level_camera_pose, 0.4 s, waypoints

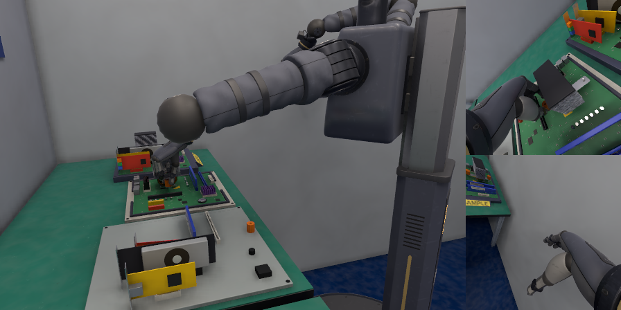R 240 95 1416, 0 100 0, -80 0 60, 96, tips 15 -12 123, 21 106 124, 4 106 125, -13 107 122, -28 104 102. L -208 346 921, 0 100 0, 98 0 17, 0, tips 7 -38 125, 26 -58 127, 6 -45 70, -10 -41 63, -22 -41 56. Base. Camera 388, -1 29 96, 100 3 0
R560524604500600500420500560096t500500500i500500500m500500500r500500500l500500500 L448586480500600500598500517000t500500500i500500500m500500500r500500500l500500500 B500500500

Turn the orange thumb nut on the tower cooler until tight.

L448587480500600500598500517007t500507500i498495500l501500499
